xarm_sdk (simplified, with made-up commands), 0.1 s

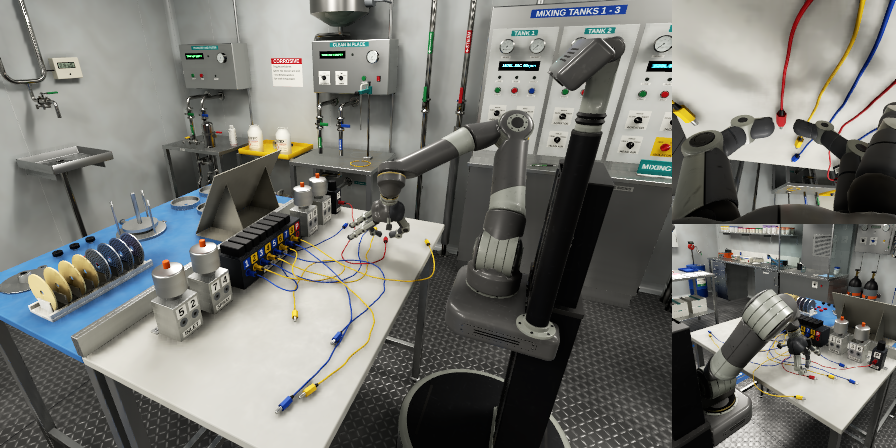R 443 -128 41, 15 -31 -94, 94 33 4, 23, tips 0 -24 158, 30 125 157, 0 22 160, -30 125 157. Base. Camera 48 1048 668, 41 -81 -42, -90 -45 -2
arm.set_servo_cartesian([442.7, -127.9, 41.5, 177.7, 20.2, 108.6])
arm.set_gripper_position(127)
arm.move_thumb(0.0, -24.1, 157.9)
arm.move_index(30.3, 124.9, 156.8)
arm.move_middle(0.0, 21.9, 160.2)
arm.move_ring(-30.3, 124.6, 157.1)
base.move(0.0, 0.0, 0.0)

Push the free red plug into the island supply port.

arm.set_servo_cartesian([444.9, -132.8, 25.4, 177.7, 20.1, 108.6])
arm.set_gripper_position(100)
arm.move_thumb(0.0, -21.1, 157.9)
arm.move_index(30.3, 123.9, 156.8)
arm.move_middle(0.0, 18.9, 160.2)
arm.move_ring(-30.3, 124.6, 156.1)
